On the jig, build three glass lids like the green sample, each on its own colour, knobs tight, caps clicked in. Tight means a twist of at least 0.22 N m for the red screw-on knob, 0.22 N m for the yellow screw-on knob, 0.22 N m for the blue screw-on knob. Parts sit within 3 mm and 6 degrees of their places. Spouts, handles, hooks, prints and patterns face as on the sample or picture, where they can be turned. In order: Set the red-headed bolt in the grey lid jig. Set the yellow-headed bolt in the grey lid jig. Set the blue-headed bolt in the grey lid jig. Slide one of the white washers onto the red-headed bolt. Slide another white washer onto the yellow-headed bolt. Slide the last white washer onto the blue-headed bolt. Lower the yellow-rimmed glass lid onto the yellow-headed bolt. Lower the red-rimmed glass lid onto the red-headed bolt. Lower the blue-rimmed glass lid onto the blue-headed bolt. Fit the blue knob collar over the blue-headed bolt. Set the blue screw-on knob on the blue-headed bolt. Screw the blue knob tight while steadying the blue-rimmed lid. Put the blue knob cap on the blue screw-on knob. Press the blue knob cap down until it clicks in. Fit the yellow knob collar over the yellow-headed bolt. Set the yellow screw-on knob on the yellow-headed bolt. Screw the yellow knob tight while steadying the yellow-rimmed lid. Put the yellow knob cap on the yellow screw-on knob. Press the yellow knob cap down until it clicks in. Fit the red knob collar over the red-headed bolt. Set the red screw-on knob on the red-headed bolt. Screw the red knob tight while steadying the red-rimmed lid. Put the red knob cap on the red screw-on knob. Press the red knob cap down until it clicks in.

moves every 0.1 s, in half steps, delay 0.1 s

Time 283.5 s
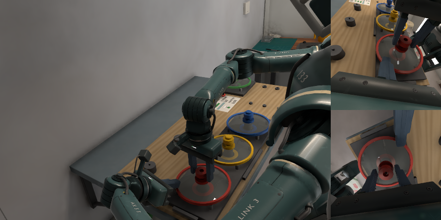C529 R515639396500600500426499567046e555581460 L497643394562552558568501427000e503599301

hold
R498502499500500500460
R498502499500500500460
R497502500500500500460
R497502500498500499465
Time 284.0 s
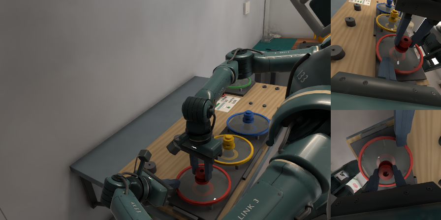C529 R515639396500600501425499567035e555580459 L497643394562552558568501427000e503599301

hold
hold
R497502500500526500500e500508500
R497502500502570501500
R497502500500602500500
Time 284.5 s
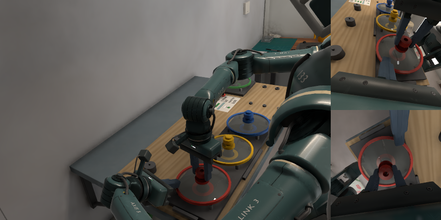C529 R515639396500600500435500576034e555581459 L497643394562552558568501427000e503599301

R497502500500612500500
R497502500501614498500
R497504500501616498500
R497504500500618500500e500508500
R499504502502616501500
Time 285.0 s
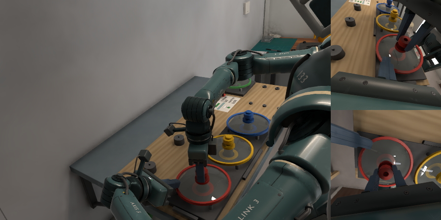C529 R515639396500600500530500595034e555582459 L497643394562552558568501427000e503599301

R499504502501614498500
R499504502501616498500
R499504502501616498500e500510497
R499504502501616498500
R499504502501616498500
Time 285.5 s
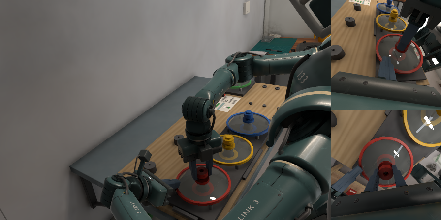C529 R515639396500600500597500523034e555583459 L497643394562552558568501427000e503599301

R499504502501616498500
R499504502501616498500e501514498
R499504502501616498500
R499504502501614498500
R499504502501614498500
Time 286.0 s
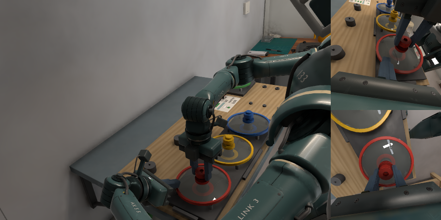C529 R515639396500600500569500427034e555586459 L497643394562552558568501427000e503599301

R499504502501616498500
R499504502503616500500
R499504502503616500500
R499504502501614498500e503518500
R499504502500616500500
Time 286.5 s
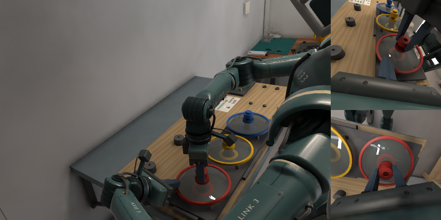C529 R515639396500600501473500404034e555587459 L497643394562552558568501427000e503599301

R497504500500616500500
R497504500501616498500
R497504500501616498500
R497504500501616498500
R499506502500614500500e502520497
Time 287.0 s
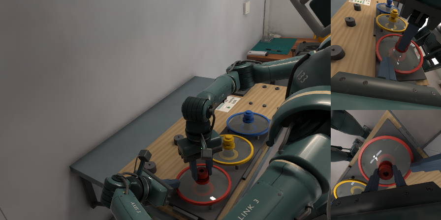C529 R515639396500600500403500474034e556591459 L497643394562552558568501427000e503599301

R499506502500592500500
R499504502501548498500
hold
hold
R497504500500500500512
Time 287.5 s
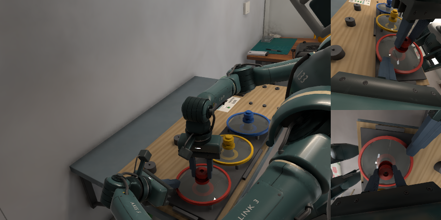C529 R515639395500600500403500526034e556594458 L497643394562552558568501427000e503599301

hold
R497504500
hold
R497502500501492498500
R497502500501454498500
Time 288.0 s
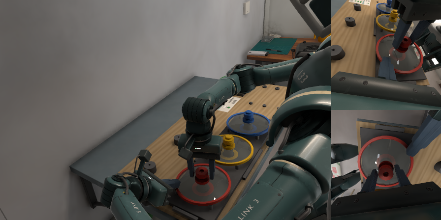C529 R515640396500600500403500526046e556594458 L497643394562552558568501427000e503599301

R497500500500412500500
R497500500498388499500
R497502500498386499500
R497502500498384499500
R497502500500384500500
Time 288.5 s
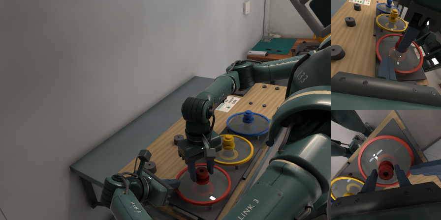C529 R515640396500600501416500446046e556591459 L497643394562552558568501427000e503599301

R497500500500384500500
R497500500498384499500
R498502499498386499500
R497502500498386499500
R497502500500384500500
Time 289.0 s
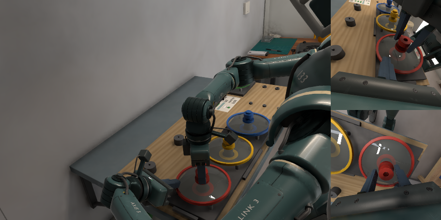C529 R515640396500600500503500400046e555587459 L497643395562552558568501427000e503599301

R497502500498384499500e500500500
R498502499498384499500
R497502500498386499500
R497502500500384500500
R496502499500384500500
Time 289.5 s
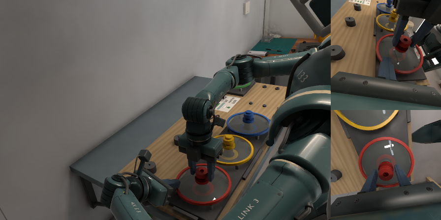C529 R515640396500600500588500452046e555586459 L497643394562552558568501427000e503599301

R496500499498384499500
R497500500498386499500
R497502500498384499500
R498502499500386500500
R497502500500384500500
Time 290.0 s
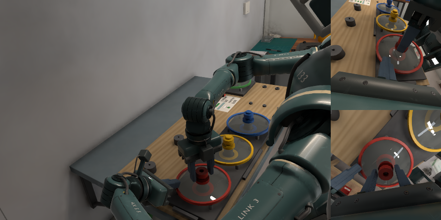C529 R515640396500600500586500551046e555583460 L497643394562552558568501427000e503599301

R497502500500384500500
R497502500498386499500
R498500499498384499500
R497502500500386500500
R497502500500384500500
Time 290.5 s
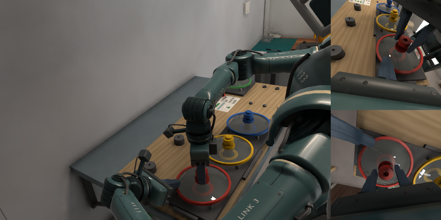C529 R515639396500600500499500600046e555582460 L497643394562552558568501427000e503599301

R497502500501386498500
R497502500501392498500
R497502500500430500500
hold
hold
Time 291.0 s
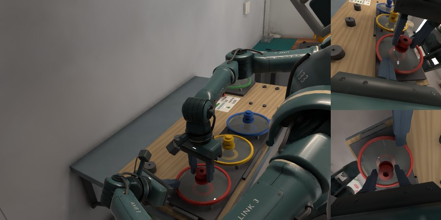C529 R515640396500600500426499567046e555581459 L497643394562552558568501427000e503599301

hold
R497500500501500498460
R497502500501500498460
R498502499498500499460
R498502499498500499465
hold
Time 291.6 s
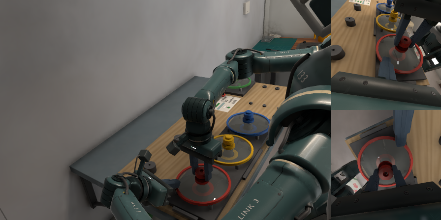C529 R515639396500600501426499567034e555580459 L497643394562552558568501427000e503599301

R498502499500500500500
R498502499500524500500e500506500
R498502499500568500500
R498502499500602500500
R497502500500614500500
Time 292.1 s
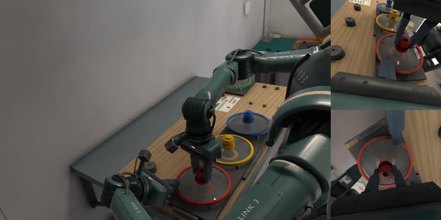C529 R515639396500600501442499581034e555581459 L497643395562552558568501427000e503599301

R497502500500616500500
R497502500500616500500e502514501
R497502500500616500500
R497502500500618500500
R497502500500616500500
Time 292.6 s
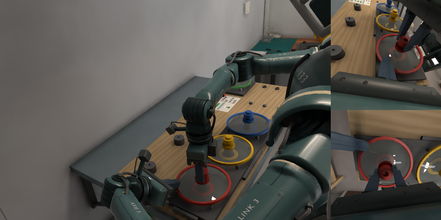C529 R515639396500600501539499592034e555583459 L497643394562552558568501427000e503599301

R497502500500614500500
R497504500500614500500
R497504500502616501500
R497504500502618501500
R497504500500616500500
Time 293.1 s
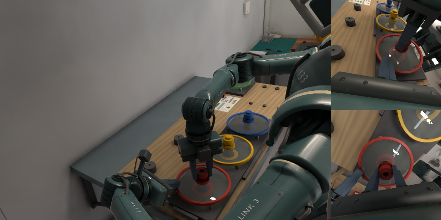C529 R515639396500600500599500513034e555584459 L497643394562552558568501427000e503599301

R497504500500616500500
R497504500500616500500e500512497
R497504500501616498500
R497504500500616500500
R497504500502614501500
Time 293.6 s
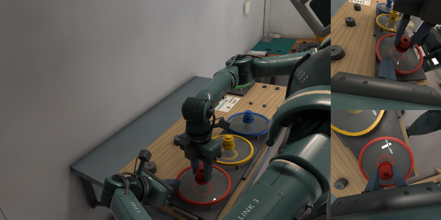C529 R515639396500600500561500421034e555586459 L497643394562552558568501427000e503599301

R497504500503616500500e503514500
R497504500501616498500
R497504500503616500500
R499504502502616501500
R499504502500616500500
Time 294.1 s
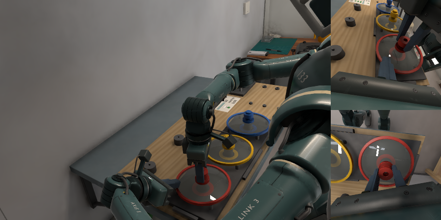C529 R515640395500600500464500407033e556588459 L497643394562552558568501427000e503599301

R499504502501616498500
R497504500501616498500e502520494
R499504502501616498500
R499504502503616500500
R498504503501592498500
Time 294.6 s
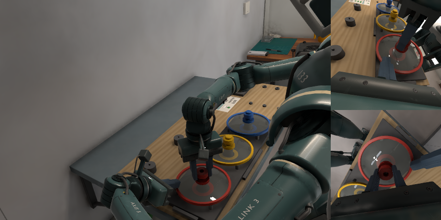C529 R515639395500600500401500484033e556592459 L497643394562552558568501426000e503599301

R498504503501546498500
R499504502501514498500
hold
hold
R499504502501500498513
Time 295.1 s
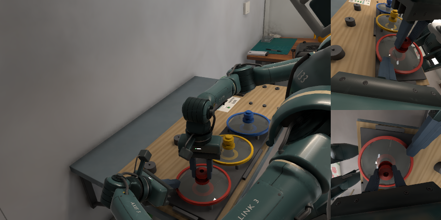C529 R515639395499600500403499526033e556593458 L497643394562552558568501426000e503599301

hold
hold
R497502500
R497502500500474500500
R497502500500432500500
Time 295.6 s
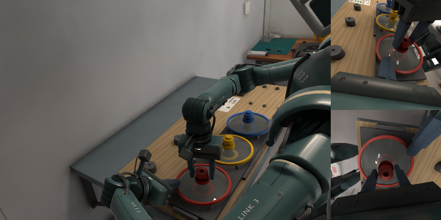C529 R515640396500600500403500526046e556594458 L497643394562552558568501426000e503599301

R497500500498398499500
R496500499498386499500
R497502500498386499500
R497502500500386500500
R497502500500384500500
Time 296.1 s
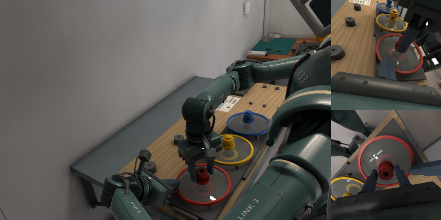C529 R515640396500600500416500446046e556590459 L497643394562552558568501426000e503599301

R496500499500386500500
R497502500498386499500
R498502499498384499500
R497502500498384499500
R497500500500386500500e500498500
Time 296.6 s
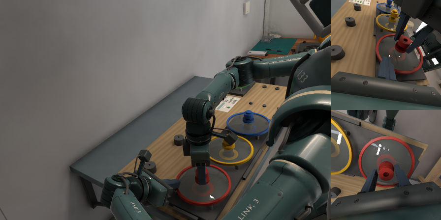C529 R515640396500600500504500400046e555587459 L497643394562552558568501426000e503599301

R497502500500384500500
R498502499498386499500
R497502500498386499500
R497502500498386499500
R497502500500410500500
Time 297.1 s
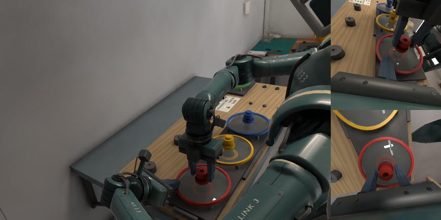C529 R515640396500600500588500452046e555585459 L497643394562552558568501427000e503599301

R497500500500454500500
hold
hold
hold
R497502500500500500460
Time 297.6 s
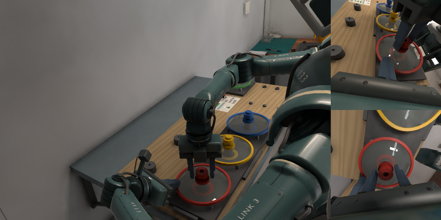C529 R515640396500600500600500491046e555584460 L497643394562552558568501427000e503599301

R497502500500500500460
R497502500501500498460
R498502499501500498465
hold
hold
R498502499498524499500
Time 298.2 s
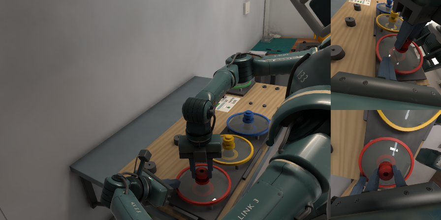C529 R515640396499600501600501491034e555584459 L497643395562552558568501426000e503599301

R497502500500568500500
R497502500500604500500
R497502500501616498500
R497502500500616500500e500512497
R497504500500616500500
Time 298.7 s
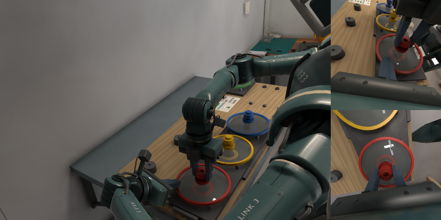C529 R515640396500600501575501434033e555585459 L497643394562552558568501427000e503599301

R497504500500616500500
R497504500500616500500
R497504500501616498500
R496504502501618498500e501516496
R496504502501616498500
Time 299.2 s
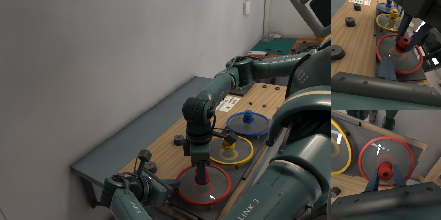C529 R515640395500600500483500401033e555587459 L497643394562552558568501426000e503599301

R496504502503618500500
R496504502503592500500
R498504503502550501500
R498504503500516500500
hold
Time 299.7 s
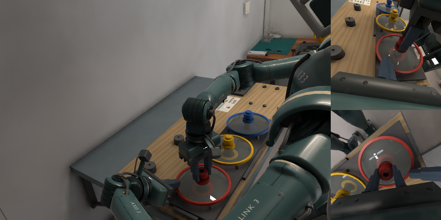C529 R515640395500600500416500445033e556590459 L497643394562552558568501426000e503599301

hold
R496504502500496500500 L502516497
R498504503500490500500 L502504497
R498504503500482500500 L501490498
R498504503500478500500 L500476500
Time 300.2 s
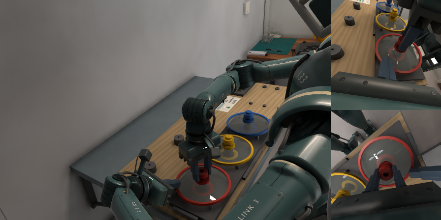C529 R515640395500600500418500443033e556590459 L497642394562554557568500426000e503599301

R498504503500476500500 L500466500
R499504502502474501500 L500466500
R497504500502480501500 L500472500
R497504500500490500514 L499480502
L498490499
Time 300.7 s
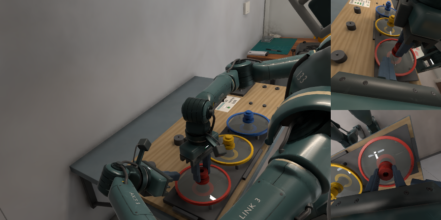C529 R515640395500600500429500429033e556589459 L497635394562555557568500426000e503596300

R499504502
hold
hold
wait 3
L502502501
R503500500
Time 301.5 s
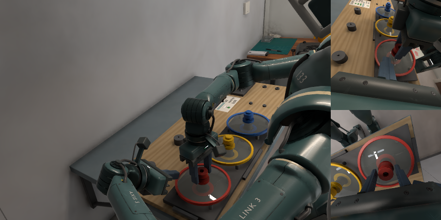C529 R515640396500600500430500429047e556589459 L497634394562555557568500426000e503596300

hold
hold
hold
R500484500 L498500499500500500540
R502466504 L498496499500500500540
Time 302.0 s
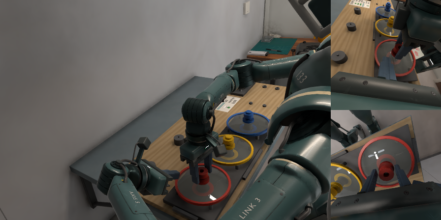C529 R515640396500600500430500429047e556589459 L497634394562555557568500426000e503596300

R507450525500490500500 L498492496500500500540
R514448552500480500500e512468548 L498490496500500500540
R521460580500474500500e525462575 L498486496500500500540
R527480596500472500489 L496484495500500500540
R529494603500472500500 L495482494500500500540
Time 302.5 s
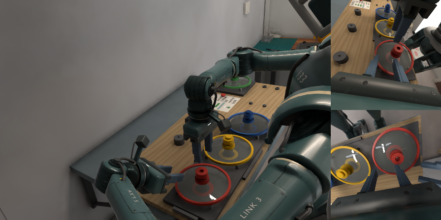C529 R519629408500600500441500420047e558582469 L496631393562555557568500426042e503595299

R531500604500470500500 L495480494500500500534
R529502606500470500500 L493476492
R528502607501470498500 L494472491
R528500604501472498500 L493470490
R529500603500472500500 L492470487
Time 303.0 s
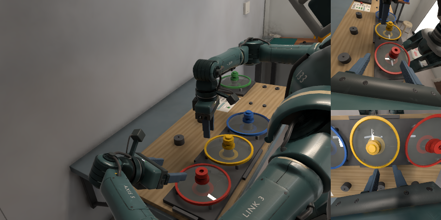C529 R526629436500600500464500407036e573582491 L495625391562555557568500427080e504593298

R529500603500470500500 L491472486
R529502606500470500500 L489474485
R528502604501470498500 L487474483
R529502606501470498500 L486474482
R531500604500470500500 L487476481
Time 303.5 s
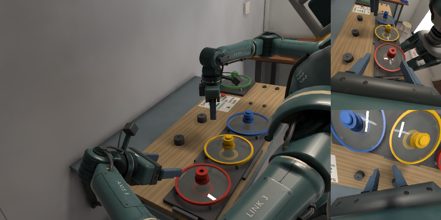C529 R534629463500600500490500401036e592582506 L492618387562555557568500427080e504590296

R529500603500472500500 L487478481
R529500603500472500500 L485480479
R529502606500470500500 L484480478
R529502606500470500500 L485482477
R529500603500470500500 L483484475
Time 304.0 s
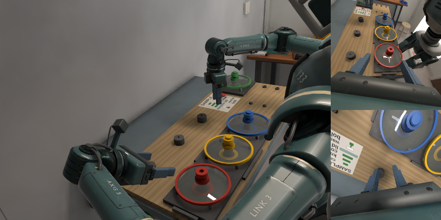C529 R541629490500600499516500401036e611582514 L488612382562554557568500427080e505588295

R528500604500470500500 L483484475
R528500604502470501500 L482484477
R529500603502470501500 L484484478
R529500603500470500500 L484486478
R528502604500470500500 L485486479
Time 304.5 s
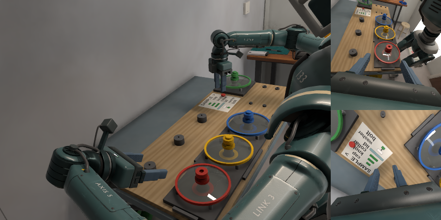C529 R549629518500600500542500409036e623581516 L484608375562555557568500427080e506586294

R526504603502470501500 L489488482
R527514602502470501500e506492502 L489490485
R527528596502470501500 L491492486e502494497
R521548573501472498500 L491492489e502490497
R513562544501476498500 L494492491
